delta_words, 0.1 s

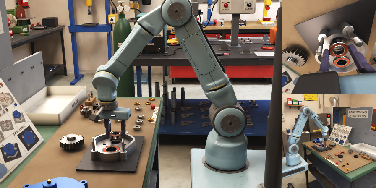R -129 493 1144, -1 100 0, 98 1 -20, 46. Base. Camera 563, -1 30 95, 100 3 0

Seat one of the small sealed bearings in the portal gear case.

R left 1 down 4 near 2 close 9
